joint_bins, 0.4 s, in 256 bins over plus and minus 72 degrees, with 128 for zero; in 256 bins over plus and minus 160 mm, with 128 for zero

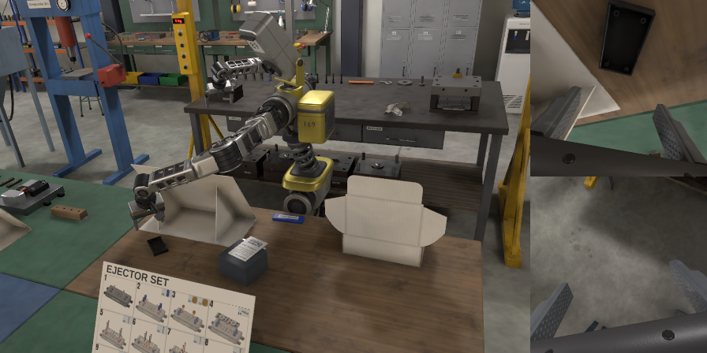R joints 101 42 -91 101 -108 103 -76, 507 -246 272, 31 -36 -88, -75 -66 0, 110. L joints 70 91 -88 76 -62 60 -64, 389 560 100, 32 -26 -91, 63 77 0, 82. Torso joints 478. Base. Camera -563 1598 939, 37 -81 -46, -92 -38 -8

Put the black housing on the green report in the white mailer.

128 128 128 128 128 128 128 255 124 128 124 127 134 123 121 175 128 128 128 128
